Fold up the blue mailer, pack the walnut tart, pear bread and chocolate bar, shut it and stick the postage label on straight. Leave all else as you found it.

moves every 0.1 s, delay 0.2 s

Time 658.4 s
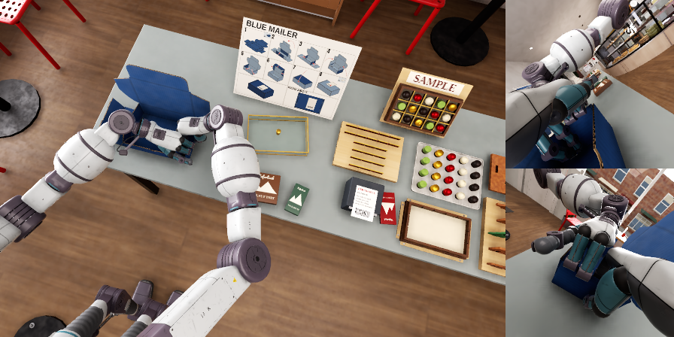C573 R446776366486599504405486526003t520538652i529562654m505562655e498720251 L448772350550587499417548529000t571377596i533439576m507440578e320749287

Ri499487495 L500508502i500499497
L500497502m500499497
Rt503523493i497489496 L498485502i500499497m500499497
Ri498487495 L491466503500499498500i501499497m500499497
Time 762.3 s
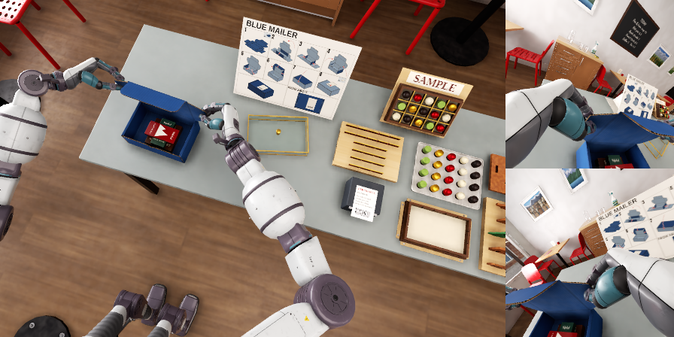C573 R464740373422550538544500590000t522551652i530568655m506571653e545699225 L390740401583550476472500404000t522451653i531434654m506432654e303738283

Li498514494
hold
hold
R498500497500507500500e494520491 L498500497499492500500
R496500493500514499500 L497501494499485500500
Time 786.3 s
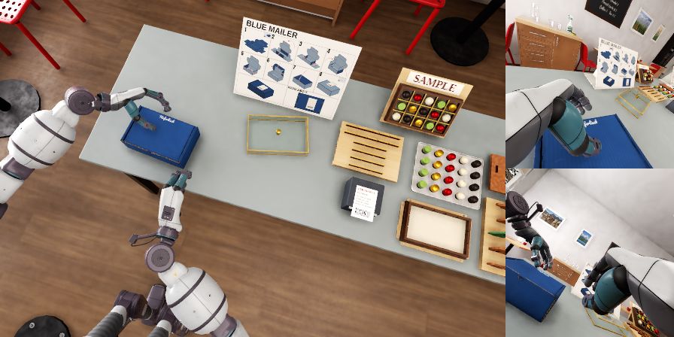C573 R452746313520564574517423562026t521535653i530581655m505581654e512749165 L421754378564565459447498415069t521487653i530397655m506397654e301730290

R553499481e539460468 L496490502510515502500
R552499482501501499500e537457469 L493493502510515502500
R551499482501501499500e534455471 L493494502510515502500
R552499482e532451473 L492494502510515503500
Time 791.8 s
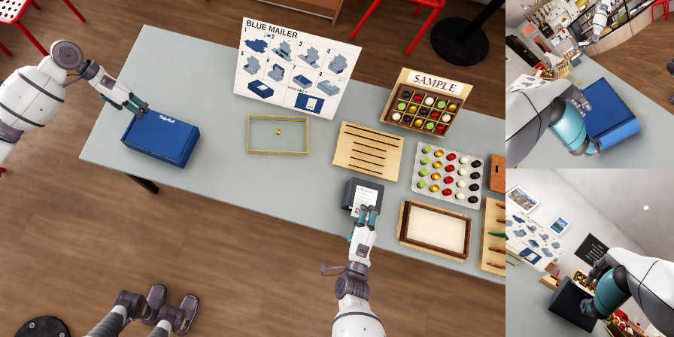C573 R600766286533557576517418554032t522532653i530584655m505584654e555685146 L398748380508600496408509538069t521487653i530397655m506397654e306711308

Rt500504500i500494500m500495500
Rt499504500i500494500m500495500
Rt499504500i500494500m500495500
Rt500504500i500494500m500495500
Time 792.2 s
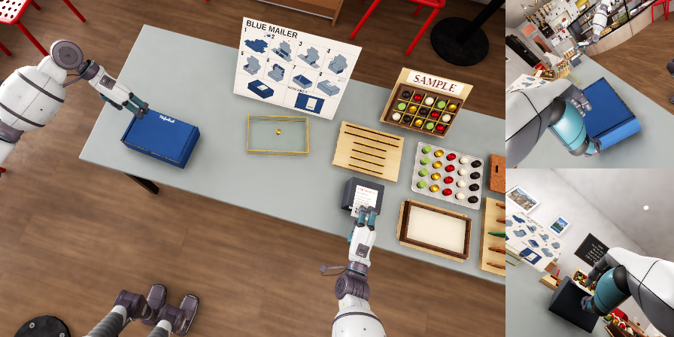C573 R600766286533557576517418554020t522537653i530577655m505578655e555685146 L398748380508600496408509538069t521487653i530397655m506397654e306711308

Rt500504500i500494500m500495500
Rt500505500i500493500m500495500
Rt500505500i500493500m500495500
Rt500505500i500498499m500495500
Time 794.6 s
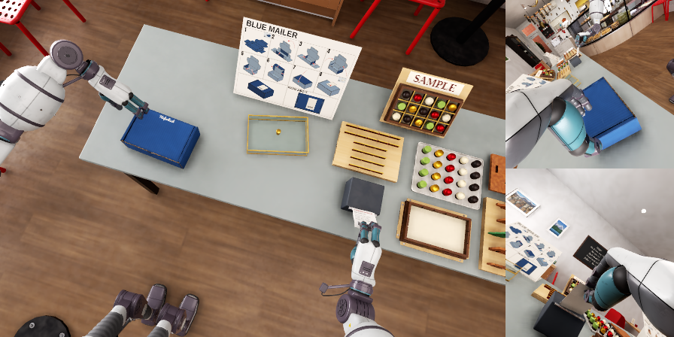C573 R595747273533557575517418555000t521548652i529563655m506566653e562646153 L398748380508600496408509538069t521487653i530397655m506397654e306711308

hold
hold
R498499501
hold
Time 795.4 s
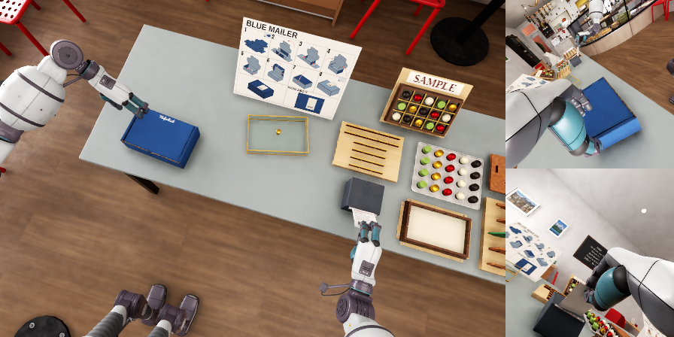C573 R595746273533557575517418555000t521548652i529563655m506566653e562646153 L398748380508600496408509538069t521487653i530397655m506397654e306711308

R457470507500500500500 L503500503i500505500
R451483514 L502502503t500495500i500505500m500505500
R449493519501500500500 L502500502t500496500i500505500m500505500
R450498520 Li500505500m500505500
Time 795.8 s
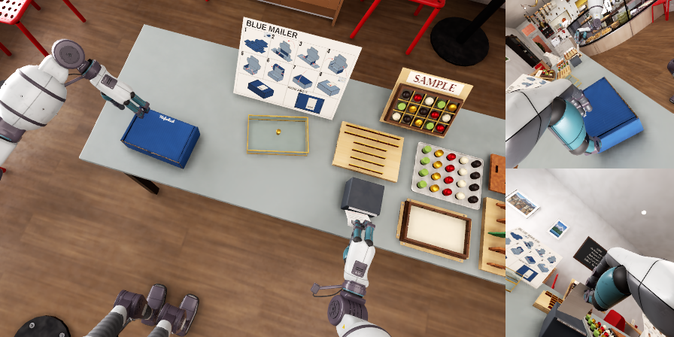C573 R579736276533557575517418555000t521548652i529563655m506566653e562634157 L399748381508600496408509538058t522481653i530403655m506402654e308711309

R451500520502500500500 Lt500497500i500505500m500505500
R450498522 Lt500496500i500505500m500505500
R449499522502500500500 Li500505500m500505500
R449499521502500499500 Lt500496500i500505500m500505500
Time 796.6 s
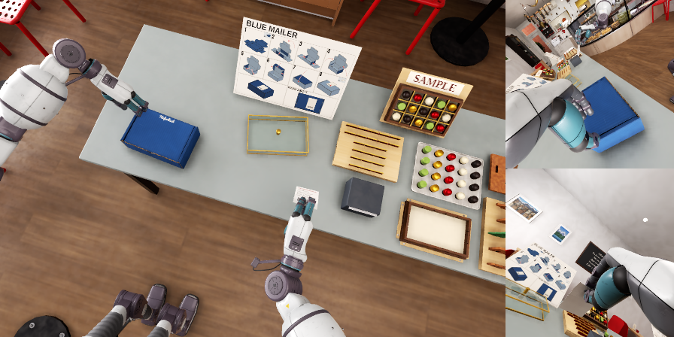C573 R537735296535554577517416551000t521548652i529563655m506566653e557678145 L400748381508600496408509538038t522473653i530415655m506415654e308711309

R450500522502500500500 Lt499496500i500505500m500505500
R450501522502499500500e474562516 Lt500496500i500505500m500505500
R450500521502499499500e474556521 Lt500495500i500505500m500505500
R450500521e472554525 Lt500495500i500505500m500505500
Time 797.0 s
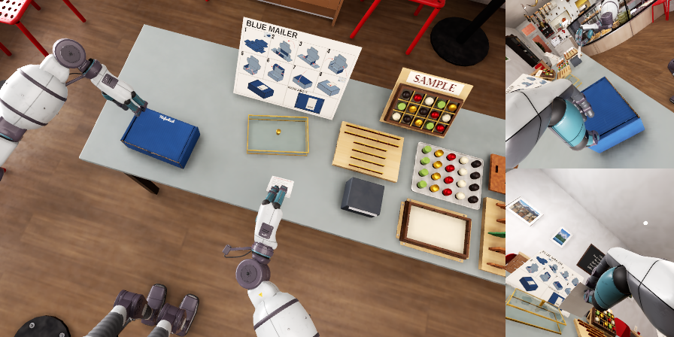C573 R516735305535552578517415549000t521548652i529563655m506566653e547707149 L400748381508600496408509538027t521469653i530421655m506421654e308711309

R450502521502500500500e470552528 Lt500495500i500506500m500505500
R450500522e468548530 Lt500495500i500506500m500505500
R450500522502500500500e466544531 Lt500495500i500506500m500505500
R450501522e464541532 Lt500495500i500506500m500505500
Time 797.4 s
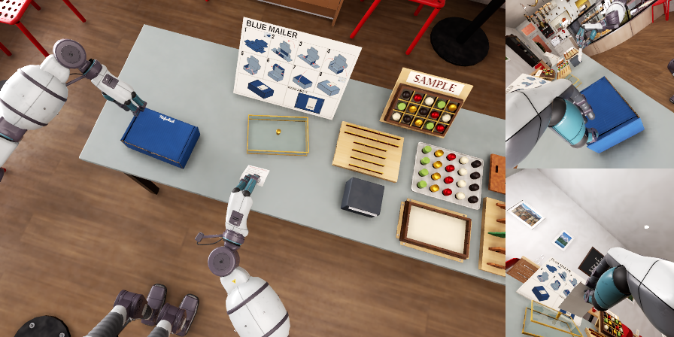C573 R495734315536549579516413547000t521548652i529563655m506566653e534729161 L400748381508600496408509538015t522463653i530428655m506427654e308711309

R451501522502500500500e463538532 Lt500495500i500506500m500505500
R451501522e462534533 Lt500495500m500505500
R450501522502499500500e461531533 Lt500495500m500504500
R450500522e460528533 Lt500495500
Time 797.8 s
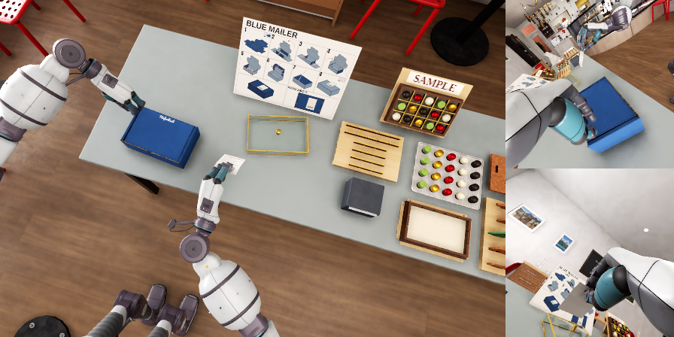C573 R474735325536547580516412545000t521548652i529563655m506566653e519746175 L400748381508600496408509538002t522457653i530435655m506433655e308711309

R450501522501500500500e458525533 Lt500495500
R450500522501500499500e458521533 Lt500495500
R450503523502500499500e458518532 Lt500497499i500502499m500501499
R451506524e458515531 Lt501490496i500508497m500503498
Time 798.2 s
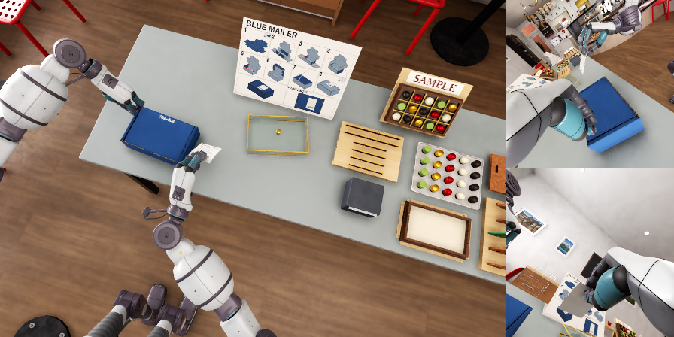C573 R452734335537545581515411543000t521548652i529563655m506566653e501757190 L400747381508600496408509538000t522452654i530435655m506436655e308711309

R453509526e459512530 Lt501488495i500509496m500504498
R454511527e460509530 Lt500495499i500504499m500501500
R455516527e460507529 Lt500499500i499502499m500499501
R459514527e464504527 Li499502499
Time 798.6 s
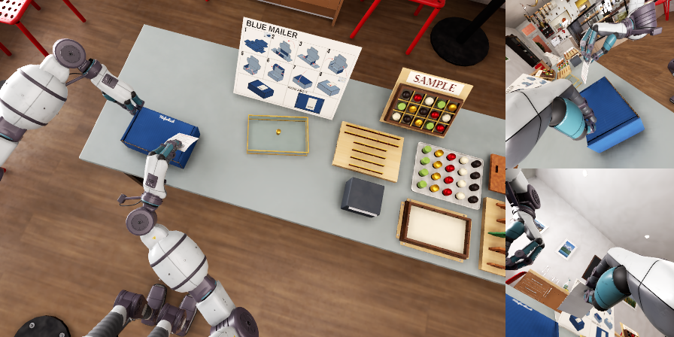C573 R432737346537544582514410542000t521548652i529563655m506566653e483762203 L400748381508600496408509538000t521449652i530436655m506438653e308711309

R474509517 Li500502499
R491503506
R500501499
hold
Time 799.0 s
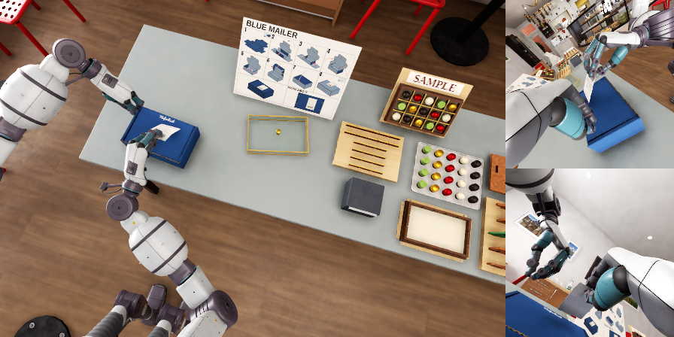C573 R421741354537544582514410542000t521548652i529563655m506566653e473763211 L399748382508600496408509538000t521450653i530435655m506437654e308711309

hold
hold
R500501501501500500500
hold
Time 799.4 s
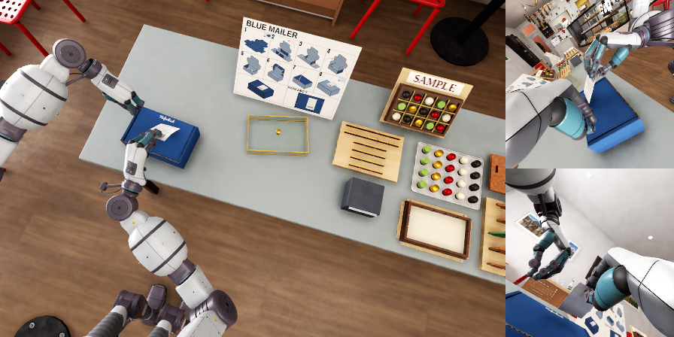C573 R421741353537544582514410542000t521548652i529563655m506566653e473763210 L400748381508600496408509538000t521450653i530435655m506437654e308711309

R501500500 Li499503499
hold
hold
Li500503499
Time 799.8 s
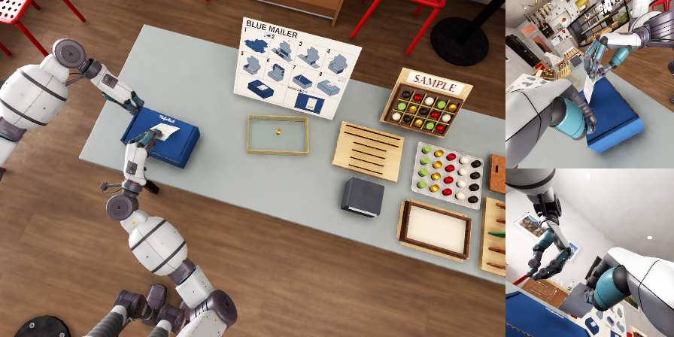C573 R421741354537543582514410541000t521548652i529563655m506566653e474763211 L400748381508600496408509538000t521450653i530435655m506437654e308711309

R500502502500501502500
R499506506501503504500
R497509509502505505500
R496510510503505506500
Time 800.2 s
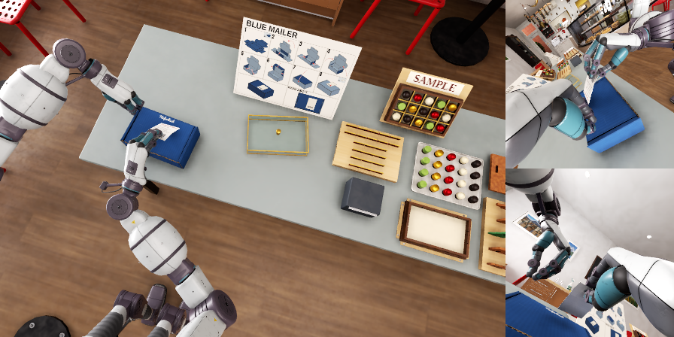C573 R421742355537544582517410540000t521548652i529563655m506566653e472764211 L400748381508600496408509538000t521450653i530436655m506437654e308711309

R497512507502504505500
R498517501
R498521496
R498522492
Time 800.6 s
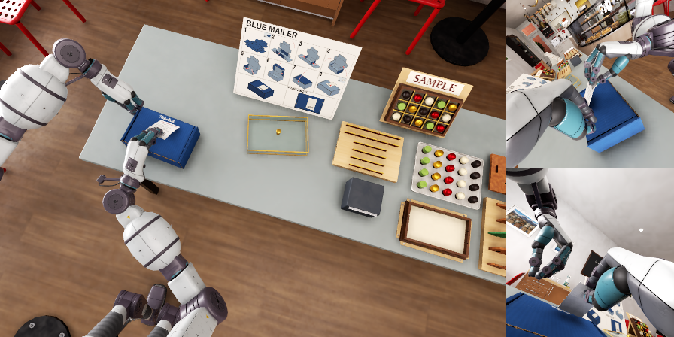C573 R419749357539544581525410537000t521548652i529563655m506566653e465765212 L400748381508600496408509538000t521450653i530436655m506437654e308711309

R497519492e503502494
R497517493
R498512496
R499506498
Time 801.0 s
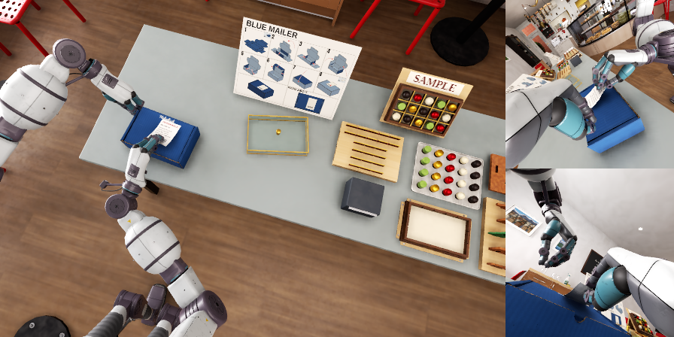C573 R418757354539544581525410537000t521548652i529563655m506566653e466765210 L400748381508600496408509538000t521450653i530436655m506437654e308711309

hold
R500500500
hold
L508502497
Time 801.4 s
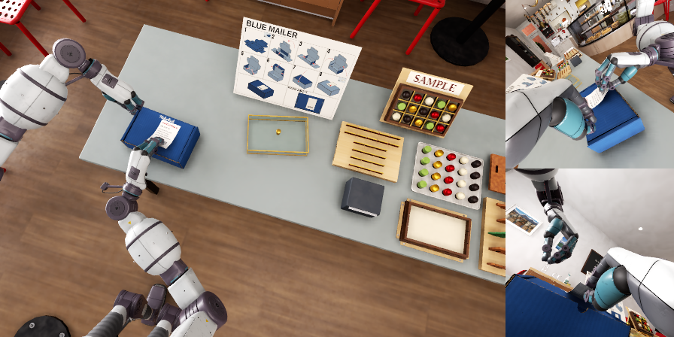C573 R418758354539544581525410537000t521548652i529563655m506566653e465766209 L400748381508600496408509538000t521450653i530436655m506437654e308711309

L522503492
L534504487499500499500
L538504486
L537506486
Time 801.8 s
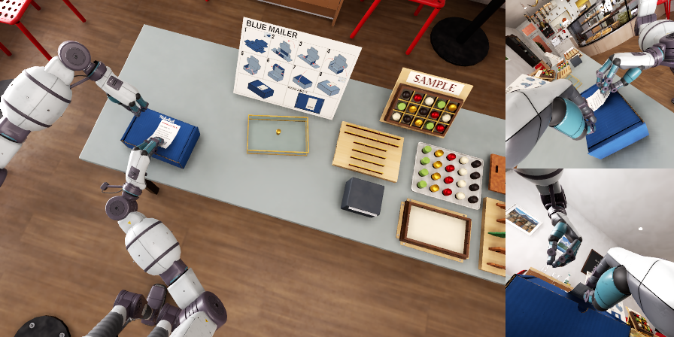C573 R418758354539544581525410537000t521548652i529563655m506566653e465766209 L407749378509600496408510538000t521451653i530436655m506437654e312713309

R500500500 L536507486500500499500e517506501
L532513487499500498500
L528520489i500502499
L520524492499500499500
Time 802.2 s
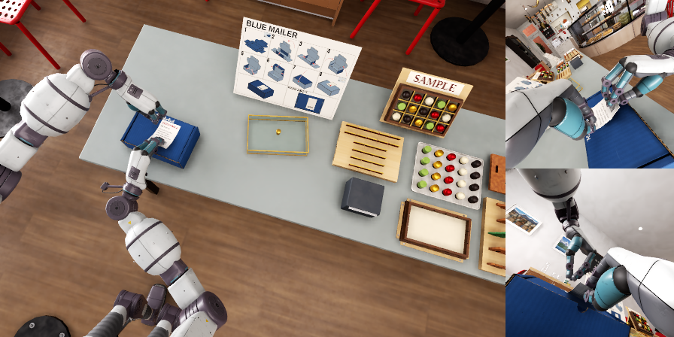C573 R418757354539544581525410537000t521548652i529563655m506566653e465765209 L424753372510599494408511538000t521451653i530436655m506437654e319716309

L510517497
L502512500
L499511500i500503499
L500513499t501490496i499508497m500503498
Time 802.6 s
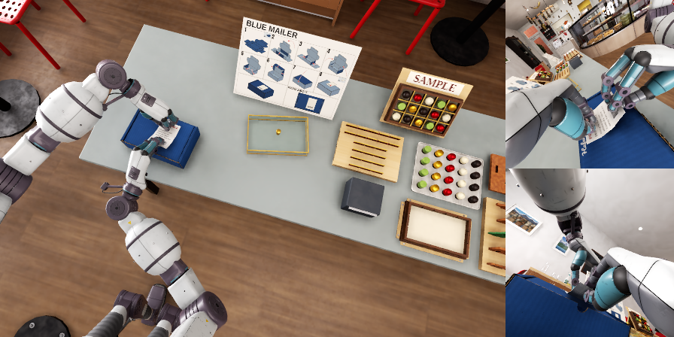C573 R418757354539544581525410537000t521548652i529563655m506566653e465765209 L428759370510599494408512538000t522450653i530435655m506437654e323719308

Lt502482493i499514494m501506497
Lt503479491i499517493m501507497
Lt502480491
Li499516493m500505497
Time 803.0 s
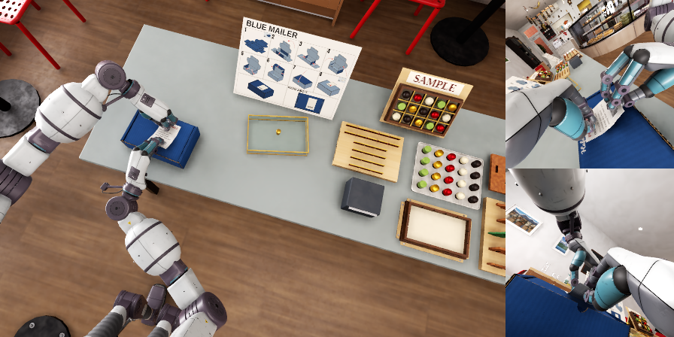C573 R418758354539544581525410537000t521548652i529563655m506566653e465765209 L427759370510599494408512538000t521447651i531436654m507439653e323719307

R500499501t501506498i500494498m500498499 Lt502481491i499515493
R500497501t499500500i500499500m500499500
R500496501t500499500i500501500m500501500 L502511499m500504498
R501495501 Lt502480492
R501496501t500500499i500502500m500502500 Li496514494
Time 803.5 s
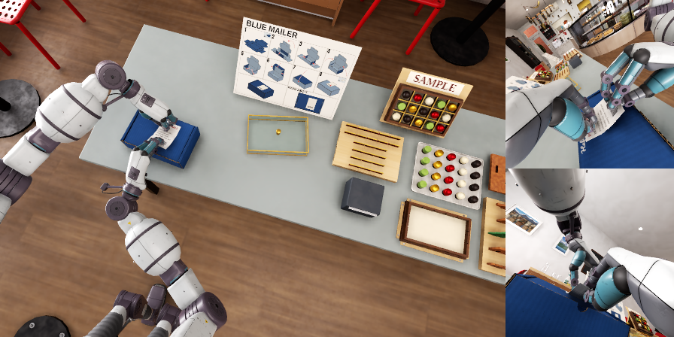C573 R418757354539544581525410537000t521546653i529563655m506566654e465765209 L427759371510599494408512538000t522447651i533437654m506440652e323719308

Rt500501499i500506501m500502500
R499498498t500497499i500510500m500505500
R497498493t500492500i500518499m500509501 Lt503480492i497515493
R495498487t500491500i501516499m500509501 Li497516493
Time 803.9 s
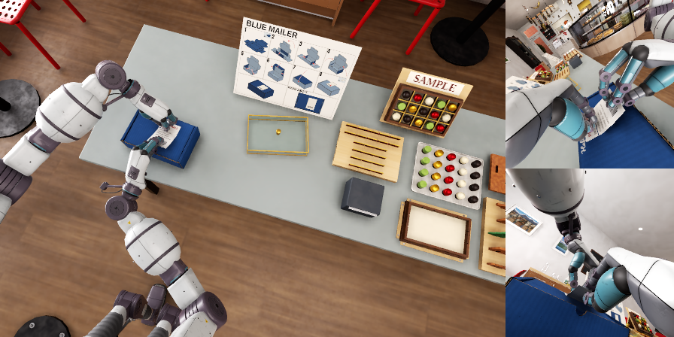C573 R418756354539544581525410537004t521542653i529564655m506569653e465765209 L427759370510599494408512538000t522446651i532437654m506440652e323719308

R492498481t500493500i501510500
R490498476
R488498474
R492494471497498501500i500499500e507503479
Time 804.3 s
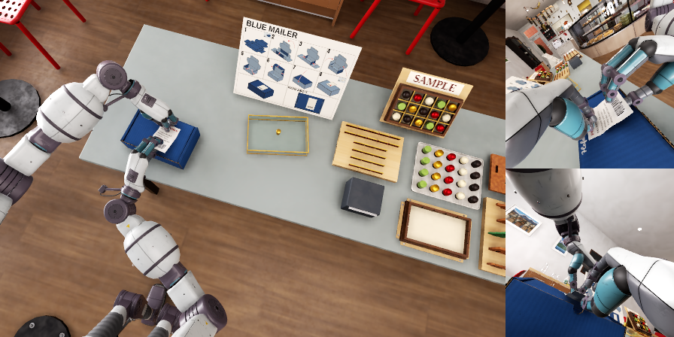C573 R417756349539544581525410536026t522532653i530579654m506578654e465767205 L428760370511599494408512538000t522445650i531435655m506440652e324720307

R498486464492494501500t499501499e519502472
R509479460489491502500t499502499e530500466 L499505500
R519477464488490502500e537496468 L499494498
R527478470488490502500t500502500e544490474 L497487492
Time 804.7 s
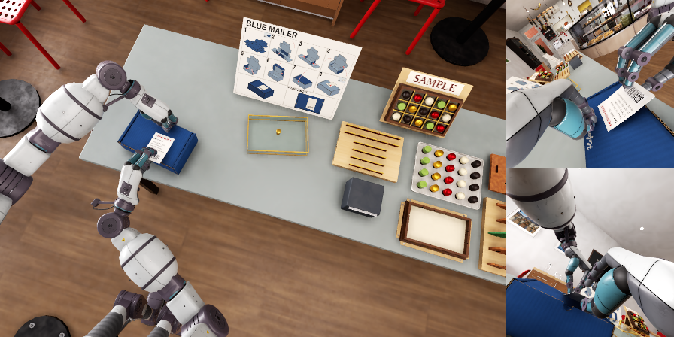C573 R414752335534550580524413544026t521532653i530578654m506578654e471768194 L428759370511599494408513538000t521444650i531435655m506440652e323720307

R532479473489490502500t500502500e550485480 L493485483
R536480475489490501500e555480484 L490495477
R538481477488490501500e558475488 L490505477
R539480480488491502500e561469492 L493509484
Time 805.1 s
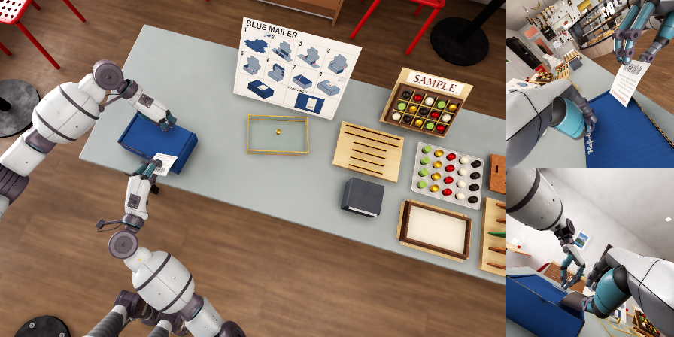C573 R425744322521563574519423561023t521534653i530578654m506578654e492762184 L426755365510599494408512538000t521445651i531435655m506440652e317721305

R540483480488491502500t500501501e563463492 L497514492
R531487484491493501500e550468494 L500514498
R515493492495496501500e525482497 L500512500t502488496i498513495m500502499
R503499498498499500500 L500508500t501495498i499508497m500499500
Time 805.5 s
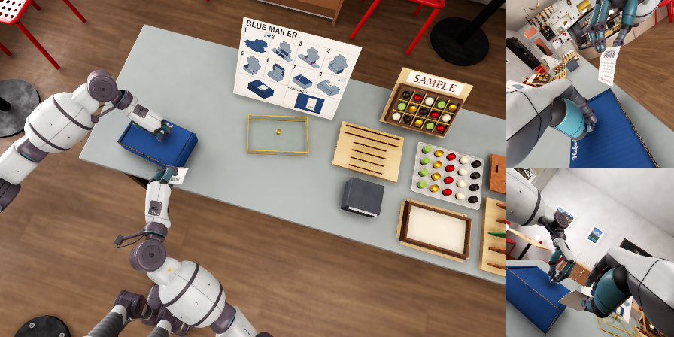C573 R443736312509576565511435575022t521535653i530578654m506578654e516748180 L423760360511599494408512538000t521445651i531435655m506440652e314723302

L499508500t502488495i499513495m500502499
Lt503482492i499518492m501504497
hold
Rt500499500 Lt503482493m501505498
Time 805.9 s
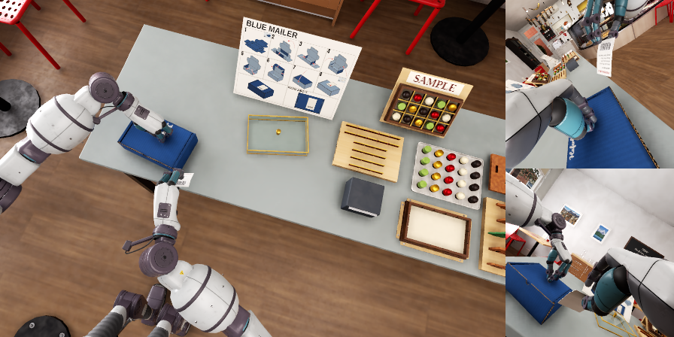C573 R443735311508577564510436576022t521536653i530578654m506578654e517747180 L423760360511599494408512538000t521444650i532435655m505439653e314723302

Li494515493
Li494514494
hold
Li497516493
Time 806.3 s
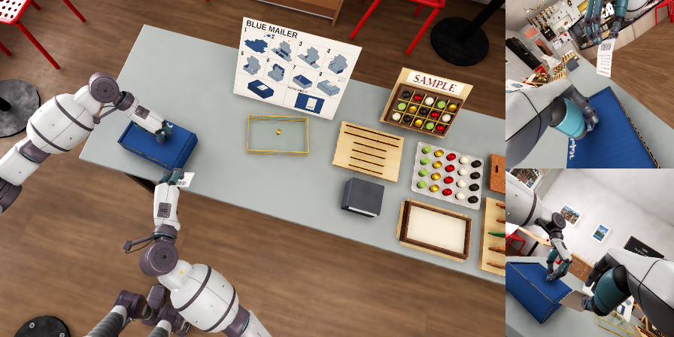C573 R443735311508577563510436576023t521535654i530578654m506578654e517747180 L423760360511599494408512538000t520443650i532436655m506439653e314723302

hold
hold
R493499514502504500500t501500499 L500497501i499517492
R485498526504509500500 L499486502
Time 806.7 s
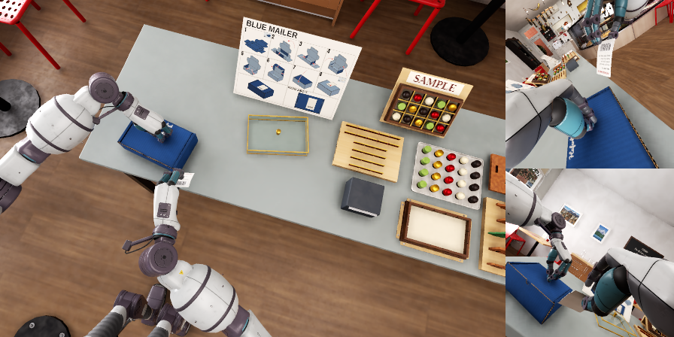C573 R443735311508577564510436576023t521535654i530578654m506578654e517747180 L423760359511599494408512538000t520443650i530435655m506439653e314723302

R480498532505511499500 L491477508500501500500
R479498530505511499500e452523531 L480475514500502500500
R480500529505511499500e454519530 L472484518500503500500
R481502530505511499500e453516528 L471493523500503500500i496516493
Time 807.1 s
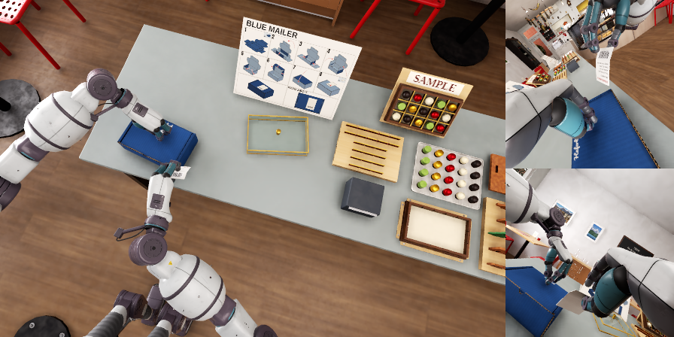C573 R437734323518573566520431570023t522535653i530578654m506578654e499757192 L419752363510599494409512539000t520443650i533436654m506439653e312720304

R481504530505511499500t500500501e454513526 L471498525499503500500
R481506530506511499500e456510525 L470498526
R481509530506511499500t499500501e458508524 L470498526500502500500t504490495i500513494m500503498
R481510529505511499500e459505525 L472498524500503501500t503497498i501508497m500500499
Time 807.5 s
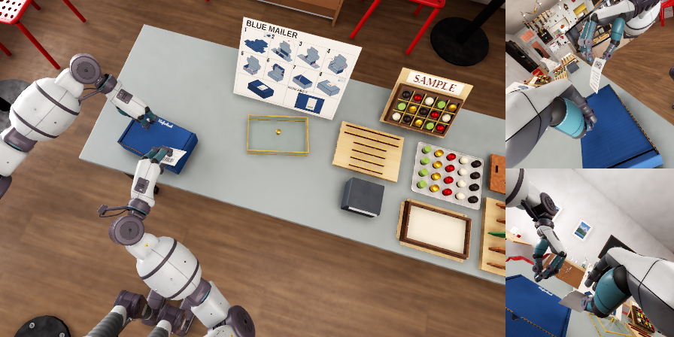C573 R430734334528568568528427562023t522535653i530578654m506578654e481763204 L409750371511599493410513543000t519443650i529435655m506439653e310715307

R482510529505511499500 L483498515t502505501i501503499m499497501
R483511529505510499500 L494500506t501507501i500501500m499496502
R483512529 Lt500506501i500501500
R484510527
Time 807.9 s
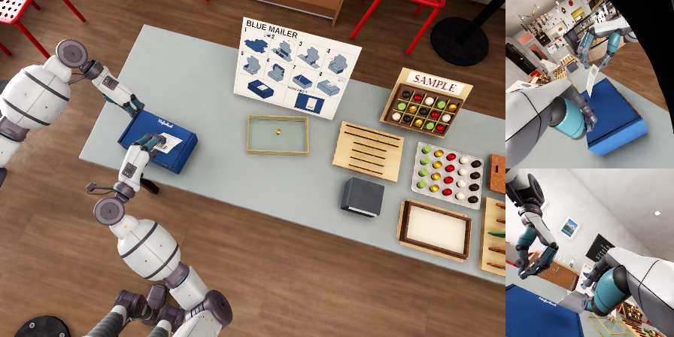C573 R422739348541562567537422550023t521535654i530578654m506578654e464764214 L400749380510599492412513545000t520446650i531435655m505437654e310712309

R490507516500500500500t500500499
R496503505 Lt502492497i499506497m501503498
Lt503483494i499512495m501507497
Lt503479492i499514494m501508496
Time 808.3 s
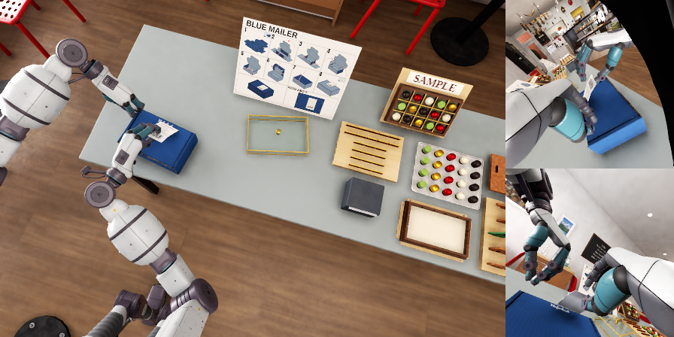C573 R418741356542561567537421549023t521535653i530578654m506578654e458763220 L400749380510599493411512545000t519449651i531437654m505436655e310712309

Lt502487495i499509496m501504498
Lt501496498i498503498m501501499
Lt501504501i498497501m501499501
R500504499t500501501 Lt500506502i499497502m500499501
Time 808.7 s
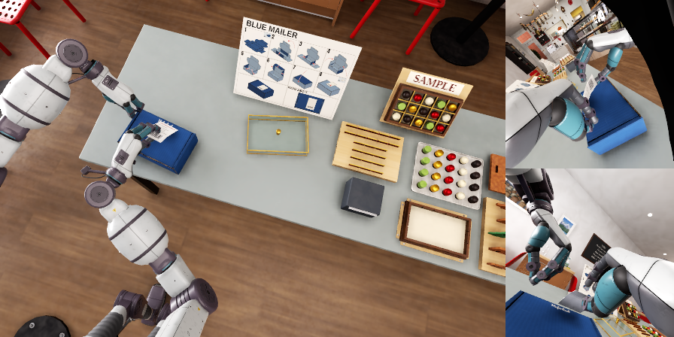C573 R418741356542561567537421549023t521535653i530578654m506578654e458763220 L400749380510599493411512545000t519445650i533439654m505438654e310712309

R500509497500498500500e507500497 Lt500505501
R499515495
R498517494 Lt501497499i499504498m500501499
R497518493 Lt502486496i498510495m501504497
